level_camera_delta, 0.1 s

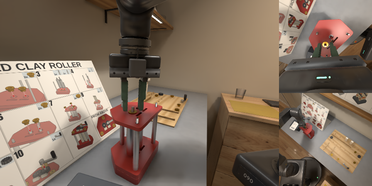R -11 118 297, 0 100 1, 98 0 22, 29. Base. Camera 291, 1 28 96, 100 -4 0

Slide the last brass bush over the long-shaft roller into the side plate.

R511477505500504500500 B500500500
